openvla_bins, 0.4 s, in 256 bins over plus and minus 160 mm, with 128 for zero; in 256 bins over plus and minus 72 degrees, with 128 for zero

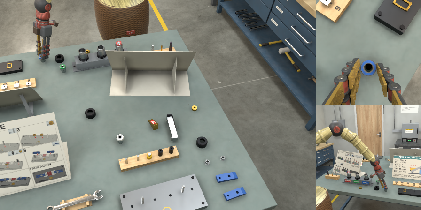R -646 -286 1642, -24 80 55, -80 -48 36, 34. Base. Camera 1146, 4 -64 -76

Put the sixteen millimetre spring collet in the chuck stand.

128 128 128 128 128 128 41 128 128 128
